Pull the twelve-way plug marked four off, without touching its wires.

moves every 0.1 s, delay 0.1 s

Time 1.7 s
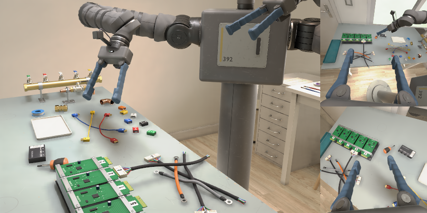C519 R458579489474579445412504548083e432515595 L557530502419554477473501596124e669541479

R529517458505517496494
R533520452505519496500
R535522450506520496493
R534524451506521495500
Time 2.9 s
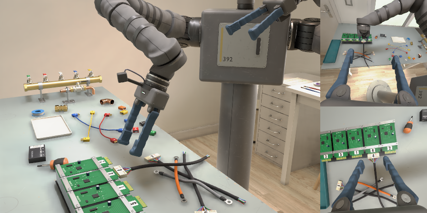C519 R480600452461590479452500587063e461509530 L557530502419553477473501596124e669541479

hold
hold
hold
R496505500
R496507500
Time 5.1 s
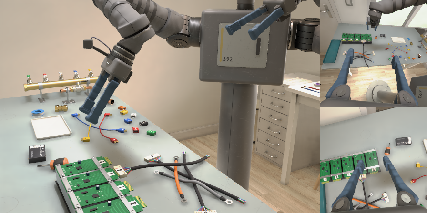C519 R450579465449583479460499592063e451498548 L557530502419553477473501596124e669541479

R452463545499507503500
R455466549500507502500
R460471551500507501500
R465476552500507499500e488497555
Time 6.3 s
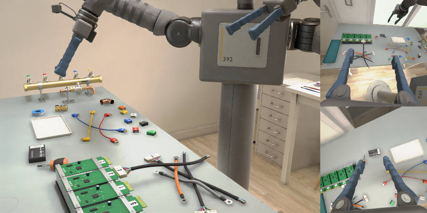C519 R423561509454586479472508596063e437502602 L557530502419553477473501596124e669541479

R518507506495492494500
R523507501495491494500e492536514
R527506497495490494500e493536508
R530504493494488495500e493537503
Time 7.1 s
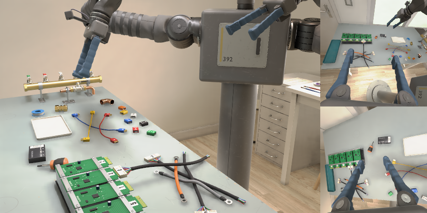C519 R440563507472587459452524584063e432526611 L557530502419553477473501596124e669541479

R532495486495488499500
R530494487495489500500
R528493488496489500500
R526493489496490500500e498513486
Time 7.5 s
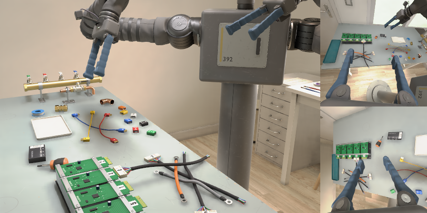C519 R452561502480584450440530574063e430536605 L557530502419553477473501596124e669541479

R523494490497491500500e498510487
R519494492497493501500
R515495494498494501500
R511496496
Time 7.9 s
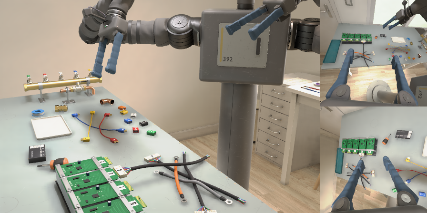C519 R459559499484582445433532567063e430539601 L557530502419553477473501596124e669541479

R507498497499497500500
hold
hold
hold
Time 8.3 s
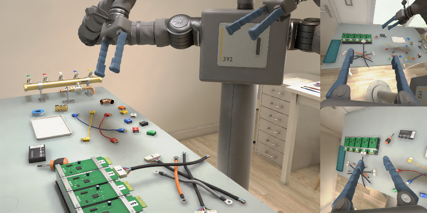C519 R461559499485582444431532565063e429540600 L557530502419553477473501596124e669541479

hold
R500501499
R501504496500501498500
R502509492501502496500e500504492
R504515486502502493500e499508485
R507521481504503492500e500511478
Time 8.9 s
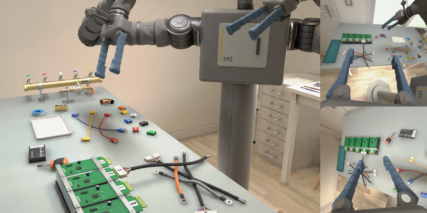C519 R461560498486582444432533566063e429541599 L557530502419553477473501596124e669541479

R511527475505503490500e500514470
R515532470506504490500e502515464
R519536467507504490500e503515458
R523539464508504491500e506513452
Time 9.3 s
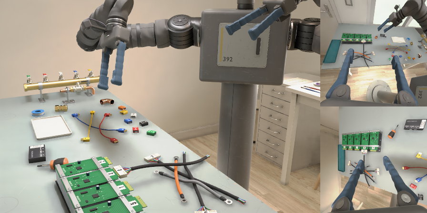C519 R464568490494586449439537570063e430545590 L557530502419553477473501596124e669541479

R527541462509504493500e509510448
R530542461510504496500e512505444
R531542462511504499500e515500441
R529541464511504502500e518494441
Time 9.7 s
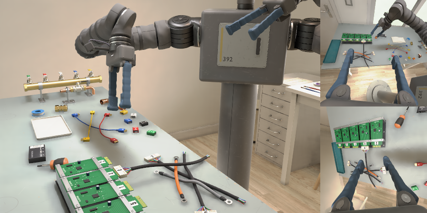C519 R473582477500591459445534577063e432549572 L557530502419554477473501596124e669541479

R526538467510504506500e521489443
R520534469509505509500e523484446
R514529472507505512500e524480449
R507524474506505514500e525477454
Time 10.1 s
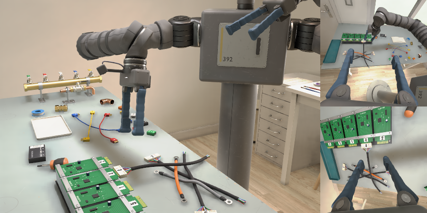C519 R482595466493596472448521583063e439546552 L557530502419554477473501596124e669541479

R501517476504505515500e525475460
R496511479502505515500e524475466
R492506481501504514500e522476472
R490502485500504513500e519479478
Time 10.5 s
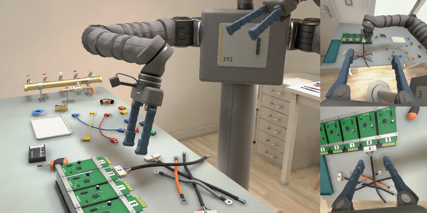C519 R483603456474594479452506587063e449536535 L557530502419554477473501596124e669541479

R490500487500503511500e516483483
R492499491499503508500e512487488
R495499494499501505500e507492493
R497499497e503496497
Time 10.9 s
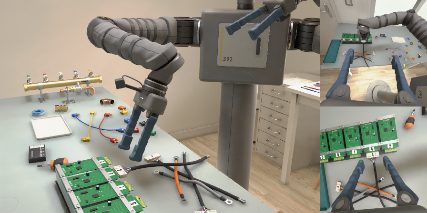C519 R480603453463591480454501589063e453532531 L557530502419553477473501596124e669541479

R499499499500500501500e501499499
hold
hold
R498506499
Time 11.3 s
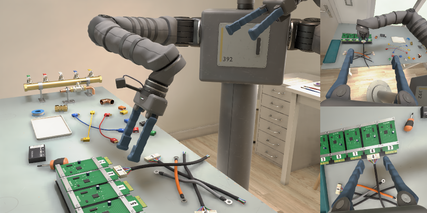C519 R479603452460590480455500589063e454531530 L557530502419553477473501596124e669541479

R495512497
R491520495
R489524494
R489524495
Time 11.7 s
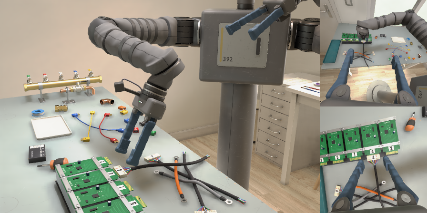C519 R478606451461590480455500589063e454533530 L557530502419553477473501596124e669541479

R491521495500499500500
R493515496
R495510497
hold
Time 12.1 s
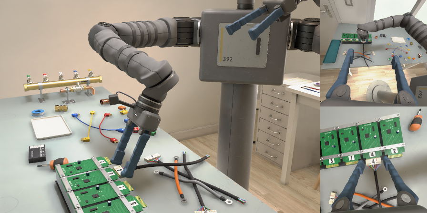C519 R474614449461590480454500589063e454538530 L557530502419553477473501596124e669541479

R499503500
hold
R500500500500500500477
hold
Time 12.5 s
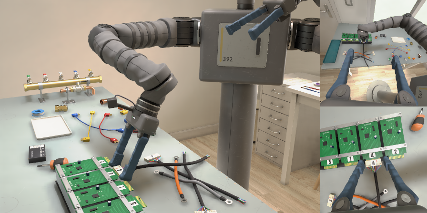C519 R474615449461590480454500589063e454538530 L557530502419553477473501596124e669541479

hold
R500500500
hold
hold
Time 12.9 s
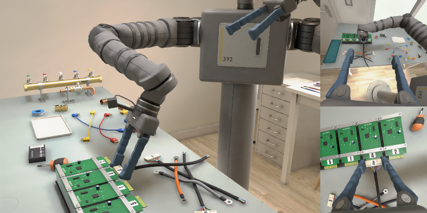C519 R474615449461590480454500589051e454538530 L557530502419553477473501596124e669541479

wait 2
R501500501500498500500
R502500501500496500500
R503500501500495500500
R504500502500495500500
R504500502500499500500
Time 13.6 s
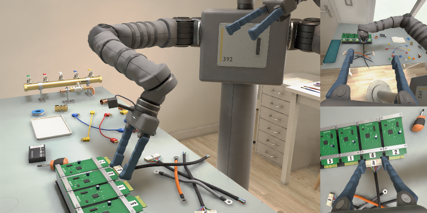C519 R474615449461589478451500587051e453538530 L557530502419553477473501596124e669541479

R504500502500504500500
R504500503500508499500
R505500503500510499500
R505500503500504499500
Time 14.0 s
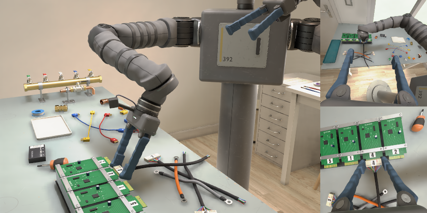C519 R474615449460589479454500589051e454538530 L557530502419553477473501596124e669541479

R505500503500498499500
R506500503500492499500
R506500503500490499500
R507500503500495499500
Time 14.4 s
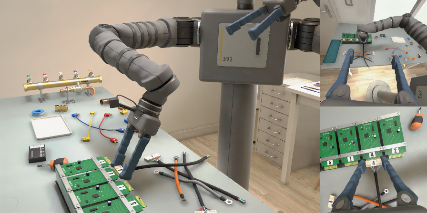C519 R474615449459589480455500589051e454538529 L557530502419553477473501596124e669541479

R507500504500501499500
R508500504501504499500
R509500505
hold
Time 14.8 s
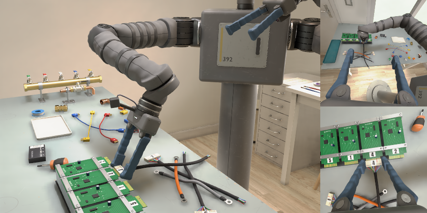C519 R475615449459589479453500588051e454538530 L557530501419553477473501596124e669541479

R506500503500500499500
hold
hold
hold
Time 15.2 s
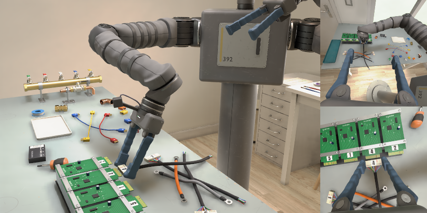C519 R477615450460590480454500589051e454538529 L557530502419553477473501596124e669541479

R504503502501500498500
R508507504502500496500
R512514507503500493500
R513520507504500492500
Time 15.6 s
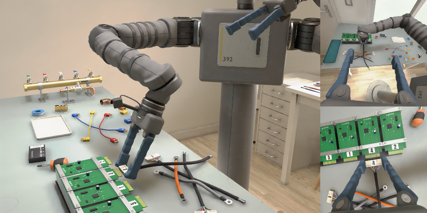C519 R478616451463591481454500589051e454539530 L557530502419553477473501596124e669541479

R510522506504500492500
R507520503504500493500
R504515502503500494500
R502510501502500496500
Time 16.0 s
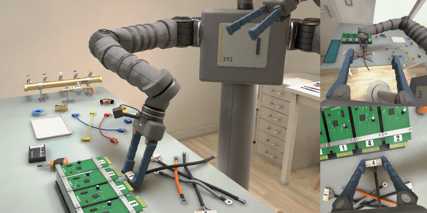C519 R482622453470594485454500589051e454543530 L557530502419553477473501596124e669541479

hold
R500503500
R500501500
hold
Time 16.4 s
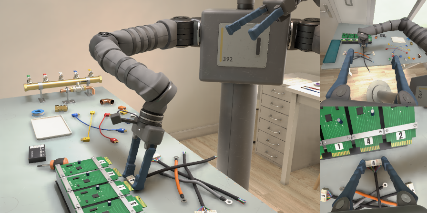C519 R482625453473595486454500589051e454545530 L557530502419553477473501596124e669541479

hold
R500500500500500500512
hold
hold
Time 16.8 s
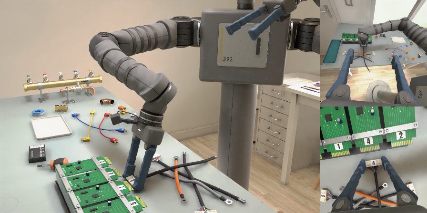C519 R482625453473595486454500589051e454545530 L557530502419553477473501596124e669541479

hold
hold
hold
R500498500
R502492501
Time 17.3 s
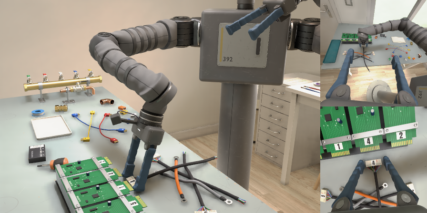C519 R482625453473595486454500589063e454545530 L557530502419553477473501596124e669541479

R504483502500500500540
R507469504500500500540
R509457505500500500540
R512445506500500500540
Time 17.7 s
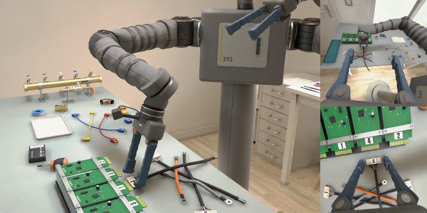C519 R483620454473595486454500589063e454542530 L557530502419553477473501596124e669541479

R513440507500500500540
R512445506501500500540
R510457505501500500521
R506475503
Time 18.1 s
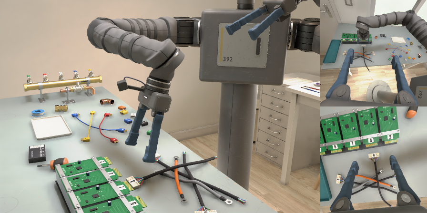C519 R487599456473595486454500589107e454529531 L557530502419553477473501596124e669541479

hold
hold
R500499500
hold
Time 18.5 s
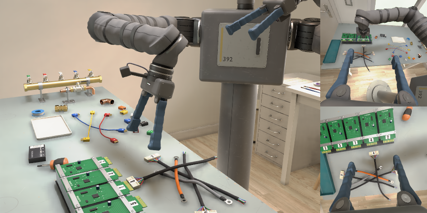C519 R489595457473595486454500589124e454528531 L557530502419553477473501596124e669541479

hold
hold
hold
hold
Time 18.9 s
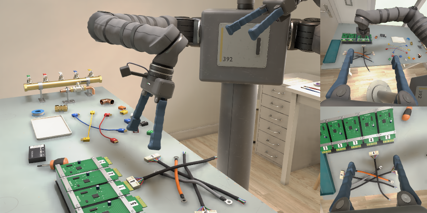C519 R489595457473595486454500589124e454528531 L557530502419553477473501596124e669541479

hold
hold
hold
hold
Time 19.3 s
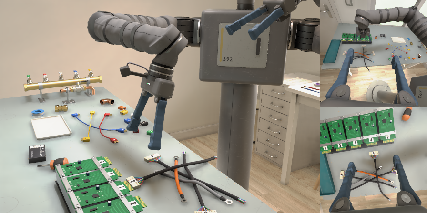C519 R489595457473595486454500589124e454528531 L557530502419553477473501596124e669541479

hold
hold
hold
hold
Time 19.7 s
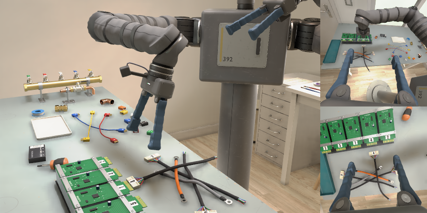C519 R489595457473595486454500589124e454528531 L557530502419553477473501596124e669541479

done
